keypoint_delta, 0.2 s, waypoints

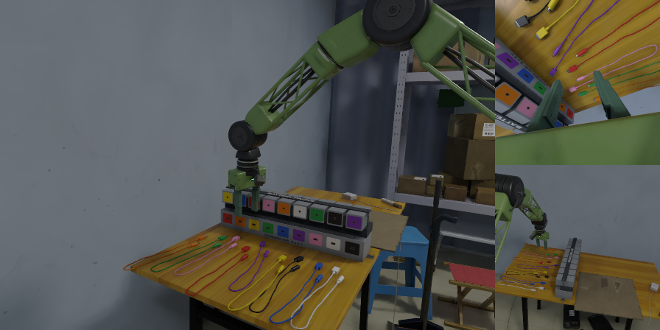R 2 321 957, -1 100 9, -77 6 -63, 54. Base. Camera 472, 0 18 98, 100 -1 0

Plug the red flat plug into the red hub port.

R499513501483499487520497535 B500500500
